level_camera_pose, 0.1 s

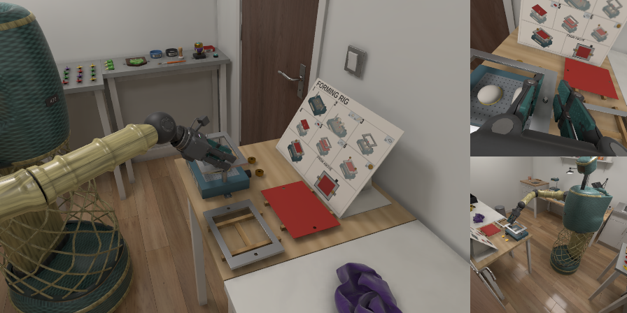R -32 578 864, 73 62 30, 35 3 -93, 29. Base. Camera 706, 0 55 83, 100 0 0
R492645466573562530535503407029 B500500500

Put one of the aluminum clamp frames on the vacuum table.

R492645466573562530535504407001
